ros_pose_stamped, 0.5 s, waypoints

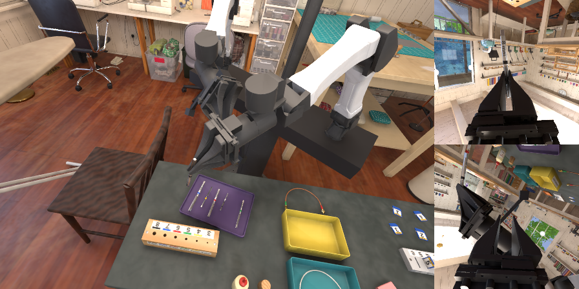R 507 93 209, 36 90 -25, -90 26 -35, 22. L 648 138 203, 93 -24 -26, 20 97 -15, 7. Camera 821 329 547, -55 -43 -72, -69 72 9
right_pose: {position: {x: 0.5074, y: 0.0926, z: 0.2091}, orientation: {x: -0.555, y: 0.563, z: 0.246, w: 0.561}}
right_gripper: {position: 0.0217}
left_pose: {position: {x: 0.6479, y: 0.1381, z: 0.2029}, orientation: {x: 0.035, y: 0.794, z: -0.124, w: 0.594}}
left_gripper: {position: 0.0070}

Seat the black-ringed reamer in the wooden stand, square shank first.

right_pose: {position: {x: 0.5075, y: 0.0926, z: 0.2093}, orientation: {x: -0.555, y: 0.563, z: 0.245, w: 0.561}}
left_pose: {position: {x: 0.7354, y: 0.1364, z: 0.1337}, orientation: {x: 0.098, y: 0.828, z: -0.069, w: 0.547}}
left_gripper: {position: 0.0000}
